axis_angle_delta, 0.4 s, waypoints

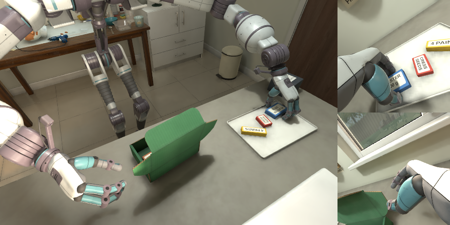R 805 -293 948, 24 83 -51, 96 -27 1, 37, tips 21 29 153, 30 87 154, 6 86 155. L 862 461 804, 0 0 -100, -100 5 0, 67, tips 21 -14 153, 29 -102 154, 6 -102 155. Base. Camera 1101 -300 1420, -61 39 -69, 58 82 -5

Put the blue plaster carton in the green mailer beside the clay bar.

right gripper: 3.7; thumb: 0.0 0.0 0.0
left position: 0.0 0.0 0.0; gripper: 5.7; thumb: 0.0 -0.2 0.0; index: 0.0 0.9 0.0; middle: 0.0 0.9 0.0
base: 0.0 0.0 0.0
